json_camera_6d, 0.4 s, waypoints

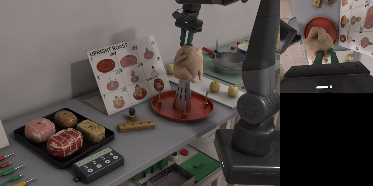R 200 -213 1452, -9 86 50, -70 -41 58, 24. Camera 763, 2 -89 -45
{"arm": {"position": [0.200, -0.213, 1.452], "rotation": [-0.708, 0.299, -0.640, -0.701, -0.407, 0.585], "gripper": 0.024}}

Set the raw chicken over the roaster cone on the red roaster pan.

{"arm": {"position": [0.195, -0.212, 1.447], "rotation": [-0.732, 0.281, -0.621, -0.676, -0.412, 0.611], "gripper": 0.009}}
